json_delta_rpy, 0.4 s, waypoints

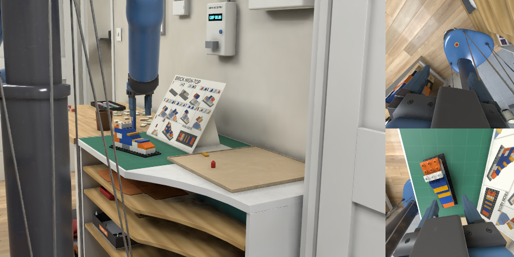R 545 41 148, 1 0 -100, 87 -49 0, 58. L 135 225 100, -9 -2 -100, 0 -100 2, 94. Base. Camera -1096 -796 451, 92 35 -19, 36 -93 1

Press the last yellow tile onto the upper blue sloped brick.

{"right": {"position": {"x": -4.1, "y": -155.6, "z": -29.1}, "rotation": {"roll": -0.1, "pitch": 0.1, "yaw": -12.6}, "grip": 0.30}, "left": {"position": {"x": -0.1, "y": -0.4, "z": 0.1}}, "base": {"forward": -0.1, "left": 0.0, "turn_left": 0.0}}
